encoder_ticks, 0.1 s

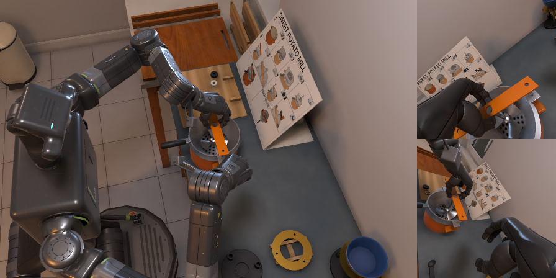R joints 89 40 -50 111 82 -88 24, 455 -102 262, 7 5 -100, 73 68 8, 41, tips 15 19 124, 24 75 125, 7 75 125, -10 40 66, -22 39 59. L joints 91 38 -66 119 60 -103 73, 465 124 191, 3 0 -100, -100 -5 -3, 25, tips 15 -26 124, 23 -66 125, 6 -66 125, -10 -42 56, -22 -42 51. Torso joints 276. Base. Camera 306 -509 1182, 11 50 -86, 98 -20 1
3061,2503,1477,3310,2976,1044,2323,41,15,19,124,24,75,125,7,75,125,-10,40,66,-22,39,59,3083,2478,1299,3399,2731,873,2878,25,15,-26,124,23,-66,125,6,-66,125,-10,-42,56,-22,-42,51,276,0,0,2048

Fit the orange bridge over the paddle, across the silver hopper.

3061,2503,1477,3310,2976,1044,2323,40,15,19,124,24,75,125,7,75,125,-10,40,65,-21,39,59,3077,2484,1295,3408,2719,877,2880,10,16,-40,121,23,-59,123,6,-60,123,-10,-41,57,-21,-41,51,276,0,0,2048
